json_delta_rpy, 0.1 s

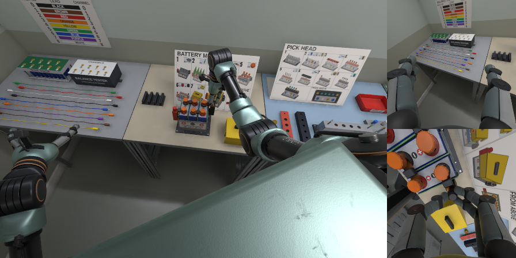R 573 -324 161, 0 -1 -100, 62 -79 1, 8, tips 0 -13 145, 12 13 146, -12 11 146. L 530 283 349, 93 4 -37, -5 -97 -25, 126, tips 0 75 145, 12 -74 147, -12 -74 147. Base. Camera 115 -26 801, 47 -20 -86, -39 -92 0

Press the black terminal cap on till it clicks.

{"right": {"grip": 0.00}}
